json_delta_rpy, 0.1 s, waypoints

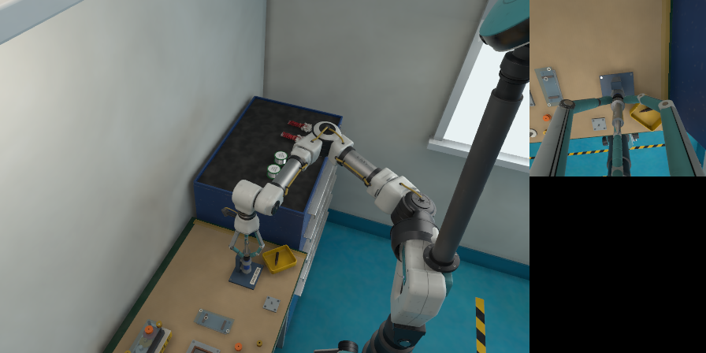R 551 -139 138, 0 0 -100, -71 -71 0, 25, tips 0 -18 200, 17 10 199, -17 9 200. Camera 357 721 1340, 12 -72 -69, -98 -20 4

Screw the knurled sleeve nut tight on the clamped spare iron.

{"arm": {"position": {"x": -0.5, "y": -0.1, "z": 1.0}, "rotation": {"roll": -0.1, "pitch": 0.1, "yaw": 11.2}, "grip": 0.05, "thumb": {"thumb_x": 0.0, "thumb_y": 0.0, "thumb_z": -1.0}, "index": {"index_x": -4.0, "index_y": -3.0, "index_z": 0.0}, "middle": {"middle_x": 1.0, "middle_y": 0.0, "middle_z": -1.0}}}
